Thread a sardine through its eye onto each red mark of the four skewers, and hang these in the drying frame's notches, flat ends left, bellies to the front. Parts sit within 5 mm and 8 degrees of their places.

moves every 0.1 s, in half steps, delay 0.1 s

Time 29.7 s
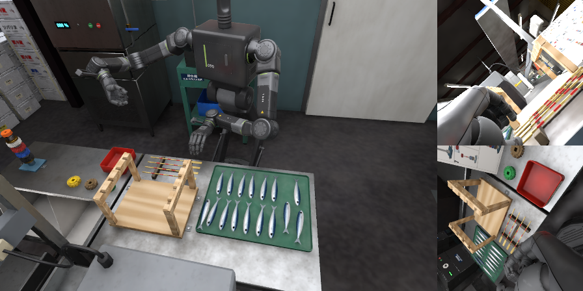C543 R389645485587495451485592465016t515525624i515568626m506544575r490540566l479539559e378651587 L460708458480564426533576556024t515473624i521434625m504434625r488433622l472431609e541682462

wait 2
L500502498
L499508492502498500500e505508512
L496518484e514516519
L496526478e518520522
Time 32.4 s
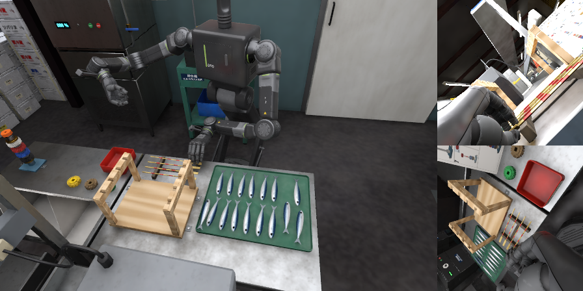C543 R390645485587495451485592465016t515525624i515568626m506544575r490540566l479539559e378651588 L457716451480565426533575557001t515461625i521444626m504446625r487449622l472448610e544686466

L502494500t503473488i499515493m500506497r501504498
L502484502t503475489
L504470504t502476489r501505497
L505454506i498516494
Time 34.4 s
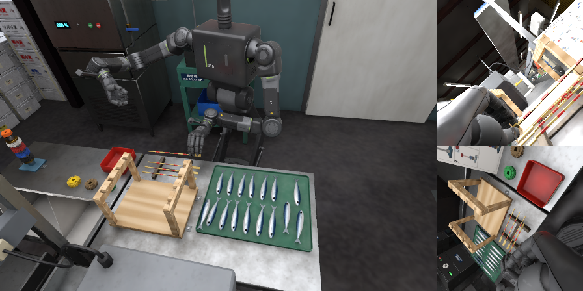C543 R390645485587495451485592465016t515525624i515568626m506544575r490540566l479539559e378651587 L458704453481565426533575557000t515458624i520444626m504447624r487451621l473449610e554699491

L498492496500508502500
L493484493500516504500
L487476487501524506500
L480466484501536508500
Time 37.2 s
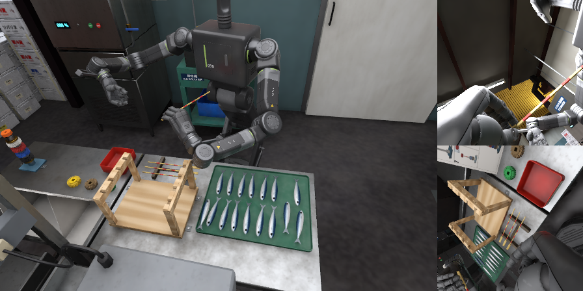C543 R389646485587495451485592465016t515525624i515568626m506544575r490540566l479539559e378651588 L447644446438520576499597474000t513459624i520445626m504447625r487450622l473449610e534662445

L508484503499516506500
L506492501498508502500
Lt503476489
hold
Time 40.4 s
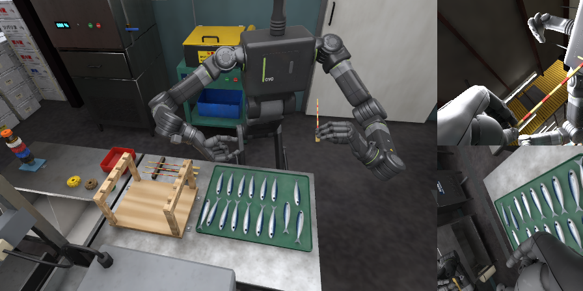C543 R516646394598495518511592464016t515525624i515568626m506544575r490540566l479539559e444651463 L586641403405517527511596475000t514459624i520445626m504447624r487450622l473449610e653660457

B510542564
B509538556
B508532547
L498496504 B507526539
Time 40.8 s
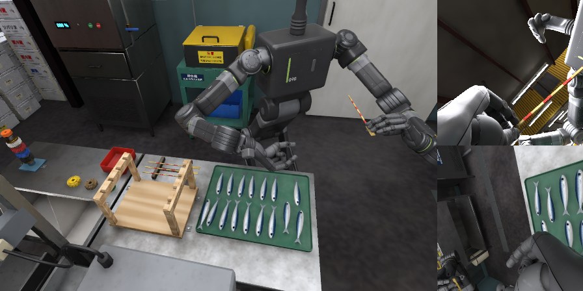C543 R557645387593495536518592466016t515525624i515568626m506544575r490540566l479539559e472651442 L624641409402517509514596478000t515459624i523445626m504447625r487450622l473449610e678660473

B505520530
B504514521
B502507510
hold
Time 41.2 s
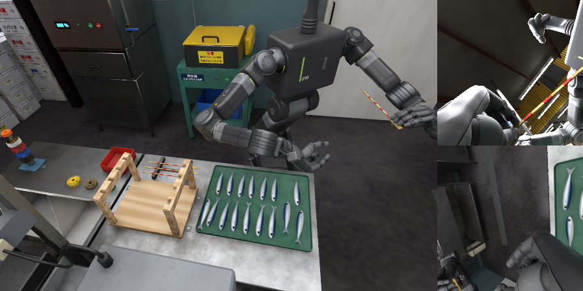C543 R576645387590495544521592468016t515525624i515568626m506544575r490540566l479539559e484651435 L641641414401517501516596479000t515459624i523445626m504447625r487450622l473449610e688660480

hold
hold
hold
hold
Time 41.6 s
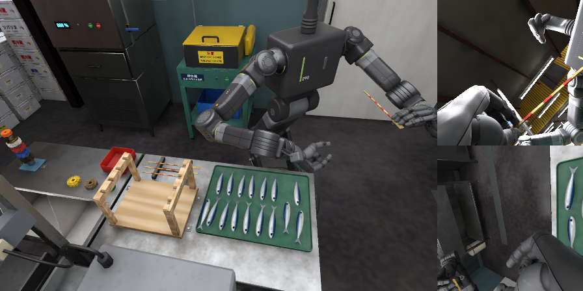C543 R575646386590495543521592468016t515525624i515568626m506544575r490540566l479539559e484651435 L639641413401517501516596479000t515459624i523445626m504447625r487450622l473449610e687660480

L504498504500500500500
Lr502505498
hold
hold
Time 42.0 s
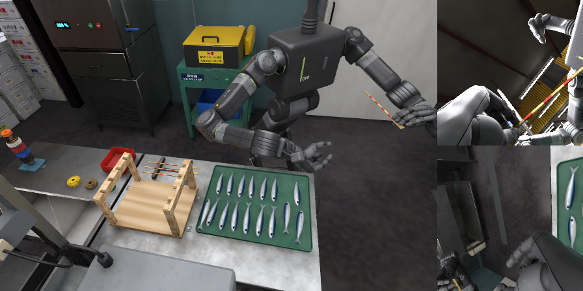C543 R575646386590495544521592468016t515525624i515568626m506544575r490540566l479539559e484651435 L640641413401517501516596479000t515459624i523445626m504447625r487449622l473449610e687660480

hold
hold
R500502502496496500500
R498510500490492499500
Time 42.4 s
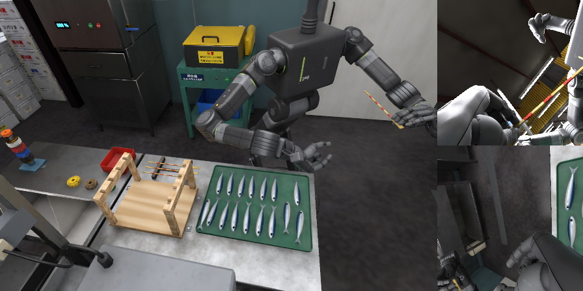C543 R575646386590495544521592467016t515525624i515568626m506544575r490540566l479539559e484651435 L640641413401517501517596479000t515459624i523445626m504447625r488449622l473449610e687660480

R494524497480486498500
R487536495470478497500
R483548494460470498500
R483556492455466497500
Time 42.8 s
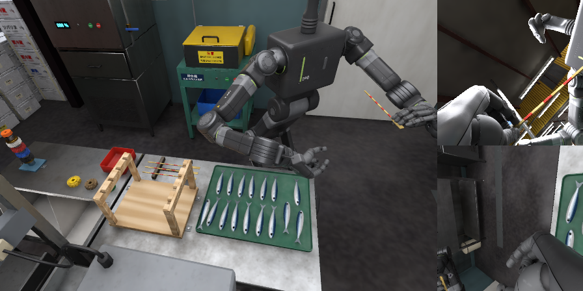C543 R572653385582504557528584454016t515525624i515568626m506544575r490540566l479539559e486654435 L640641413401517501517596479000t515459624i523445626m504447625r488449622l473449610e687660480

R481558492453464497500
R481560492451464497500
R479558492451464495500 Lt503476490i497517492r500505497
R479560492451462495500
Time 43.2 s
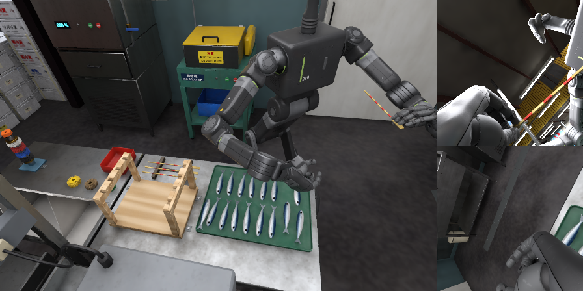C543 R568666384566523571543565438016t515525624i515568626m506544575r490540566l479539559e490658434 L640641413401517501517596479000t515459624i523445626m504447625r488450622l473449610e687660480

R479558492451462497500
R479558492451462497500
R479558490453462495500
R479560490453462495500
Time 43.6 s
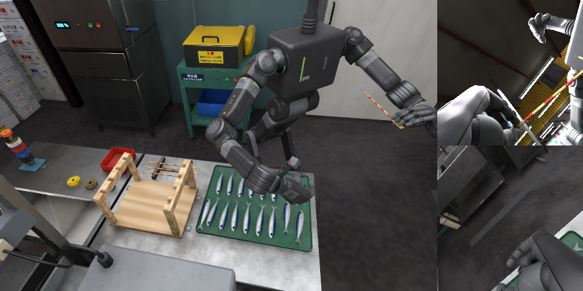C543 R562679382548545575562543434016t515525624i515568626m506544575r490540566l479539559e494661432 L640641413401517501517596479000t515460625i523446625m504447625r487450621l473449610e687660480

R477560490453460495500
R477560490453460497500 L498498502502500500500
R477560490453460497500
R477560490453460495500 L496498502504498500500
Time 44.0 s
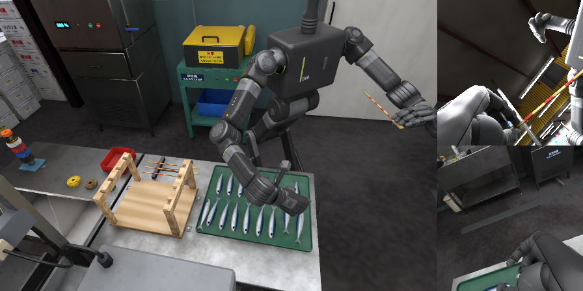C543 R557693379530567568580522443016t515525624i515568626m506544575r490540566l479539559e497662432 L640641413402517501517597480000t515460625i523446625m504447625r487450621l473449610e687660480

R477560488453460495500 L494498503506498501500
R477558488453460497500 L492500503508498501500
R479552490459464496500 L494500501508498501500
R483544492466468498500 L496498500506498499500t503475489i496517492
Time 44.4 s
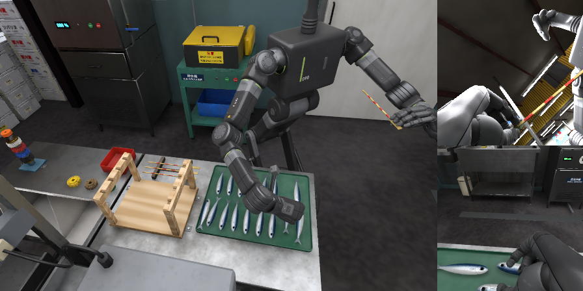C543 R551705376516585551593505463016t515525624i515568626m506544575r490540566l479539559e499664432 L638641413401517500517597485000t515460625i523446625m504447625r487450621l473449610e688661481

R489532495476478499500 L498498502504498500500
R494518497484486500500 L498498504
R496506500492492499500 Li501516493
hold
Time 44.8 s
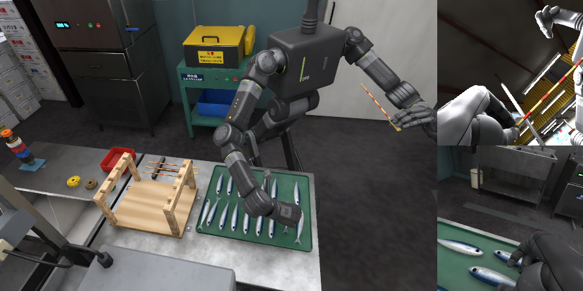C543 R549711374511590541597500474016t515525624i515568626m506544575r490540566l479539559e500665432 L637641413401517500517598487000t515459625i517446625m504447624r488452620l473449610e688662482

R500498502498500500500
Li503516493r501501500
hold
R502500502
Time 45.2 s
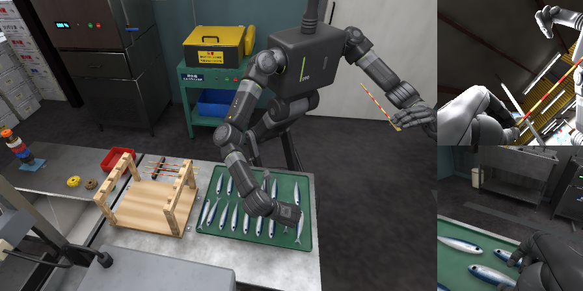C543 R549711374511591541597500474016t515525624i515568626m506544575r490540566l479539559e500665432 L638641413401517500517598487000t516459625i520445625m504447625r488451621l473449610e688662482

R502510502 Lt500476489i500517492
R502522502
R502532502
R502532502 Lr500505497
